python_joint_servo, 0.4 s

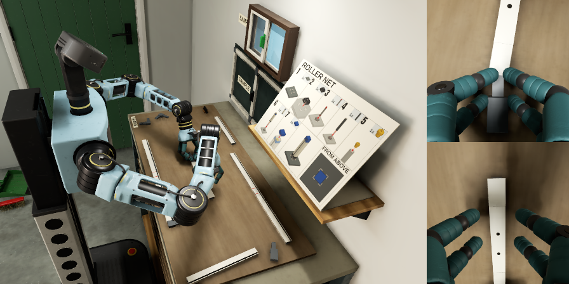R joints 70 33 -71 102 -105 101 65, 460 -106 75, 1 0 -100, -100 0 -1, 38, tips 19 -27 131, 19 27 131, -19 27 131, -19 -27 131. L joints 66 50 -78 110 -95 63 -115, 455 84 36, 8 -46 -88, -99 -17 0, 4, tips 19 13 128, 19 -7 127, -19 -18 131, -19 18 130. Torso joints 656. Base. Camera 119 -957 937, 31 74 -60, 94 -35 6
right.servo_j([1.222, 0.584, -1.232, 1.785, -1.837, 1.762, 1.127])
right.gripper.move(0.038)
right.move_thumb(0.019, -0.027, 0.131)
right.move_index(0.019, 0.027, 0.131)
right.move_middle(-0.019, 0.027, 0.131)
right.move_ring(-0.019, -0.027, 0.131)
left.servo_j([1.150, 0.881, -1.357, 1.922, -1.661, 1.100, -2.004])
left.gripper.move(0.004)
left.move_thumb(0.019, 0.013, 0.128)
left.move_index(0.019, -0.007, 0.127)
left.move_middle(-0.019, -0.018, 0.131)
left.move_ring(-0.019, 0.018, 0.130)
torso.move(0.656)
base.move(0.000, 0.000, 0.000)

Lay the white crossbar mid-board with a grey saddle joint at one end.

right.servo_j([1.222, 0.585, -1.233, 1.787, -1.837, 1.762, 1.129])
left.servo_j([1.159, 0.828, -1.350, 1.838, -1.585, 1.144, -2.198])
left.gripper.move(0.003)
left.move_middle(-0.019, -0.007, 0.126)
left.move_ring(-0.019, 0.007, 0.126)
